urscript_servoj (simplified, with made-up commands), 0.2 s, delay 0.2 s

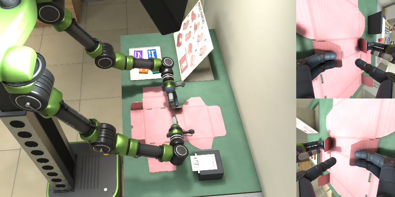R joints 6 23 49 82 -93 58, 605 -66 63, 17 69 -71, 18 -73 -66, 41, tips 0 -29 129, 12 28 131, -12 29 131. L joints 5 22 51 83 -91 58, 604 59 62, 18 -69 -70, -17 -72 67, 41, tips 0 29 129, 12 -28 131, -12 -29 131. Torso joints 698. Base. Camera 447 -878 1434, 1 59 -80, 100 -6 -3
right: servoj([0.0997, 0.4082, 0.8637, 1.4375, -1.6161, 1.0077])
right: rq_move(173)
right: set_thumb([0.000, -0.029, 0.129])
right: set_index([0.012, 0.028, 0.131])
right: set_middle([-0.012, 0.029, 0.131])
left: servoj([0.0872, 0.3917, 0.8854, 1.4511, -1.5929, 1.0192])
left: rq_move(172)
left: set_thumb([0.000, 0.029, 0.129])
left: set_index([0.012, -0.028, 0.131])
left: set_middle([-0.012, -0.029, 0.131])
set_torso([0.698])
set_base([0.000, 0.000, 0.0000])

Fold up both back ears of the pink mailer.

right: servoj([0.0550, 0.4376, 0.7110, 1.4769, -1.5676, 0.8255])
right: set_middle([-0.012, 0.028, 0.131])
left: servoj([0.0404, 0.4207, 0.7354, 1.4945, -1.5440, 0.8284])
left: rq_move(173)
left: set_thumb([0.000, 0.030, 0.129])
left: set_index([0.012, -0.029, 0.131])
set_base([0.000, 0.000, 0.0002])
